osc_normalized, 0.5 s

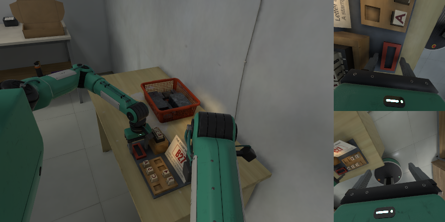R 552 -125 295, 0 0 -100, 0 -100 0, 110. L 459 311 32, -1 -1 -100, -98 -22 1, 64. Camera 374 -409 780, 23 78 -59, 97 -24 5

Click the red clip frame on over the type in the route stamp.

[0.000, 0.000, 0.000, 0.000, 0.000, 0.000, -1.00, -0.002, 0.003, -0.059, 0.000, 0.000, 0.000, -0.16]
